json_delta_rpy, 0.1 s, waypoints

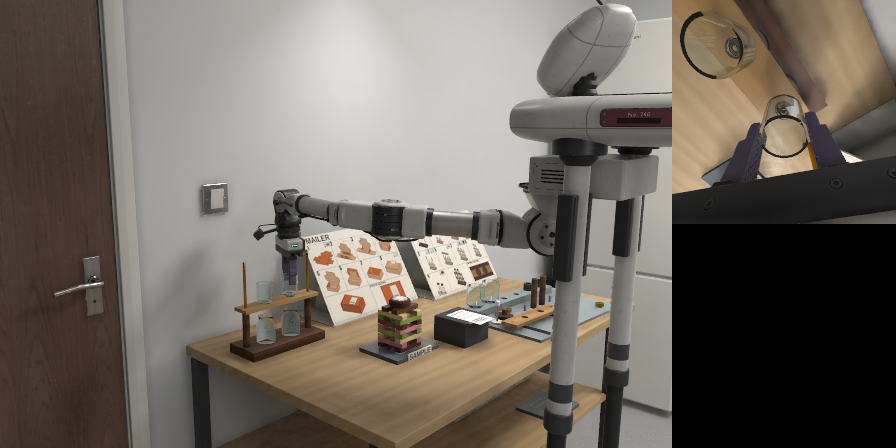R 903 210 969, 0 -1 -100, 92 -39 1, 44. Base. Camera -399 1339 1419, 69 -70 -17, -71 -70 -1

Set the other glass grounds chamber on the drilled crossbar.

{"arm": {"position": {"x": -0.4, "y": 0.2, "z": -6.8}, "rotation": {"roll": 0.5, "pitch": 0.1, "yaw": 0.0}, "grip": 0.32}, "base": {"forward": -0.2, "left": -0.2, "turn_left": 0.0}}
